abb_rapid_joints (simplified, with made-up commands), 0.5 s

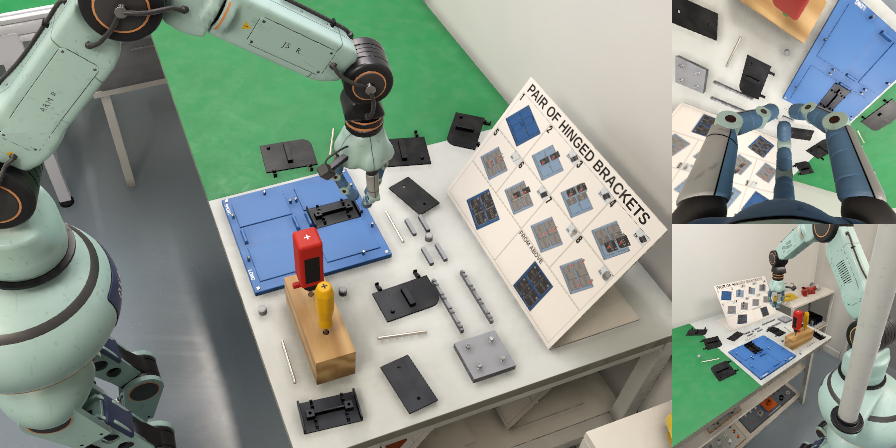R joints 12 30 89 0 56 -99, 534 -113 1034, 1 -2 -100, 4 100 -2, 14, tips 0 -15 147, 13 8 147, -13 8 147. Torso joints 310. Base. Camera 194 -922 1927, 23 63 -74, 94 -34 -1
MoveAbsJ [11.5,29.7,88.5,0.2,56.0,-99.3], v10, fine, tool0;
g_MoveTo 14.3;
Set_thumb [0.0,-15.4,146.5];
Set_index [12.9,7.5,146.6];
Set_middle [-13.1,7.8,146.9];
Set_torso [309.7];
Set_base [0.0,0.0,0.0];

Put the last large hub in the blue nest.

MoveAbsJ [28.1,29.4,90.1,2.0,55.7,-115.0], v400, fine, tool0;
g_MoveTo 14.4;
Set_thumb [0.0,-15.1,146.5];
Set_index [12.7,7.5,146.6];
Set_middle [-13.3,7.8,147.0];
Set_base [0.0,-0.1,0.0];
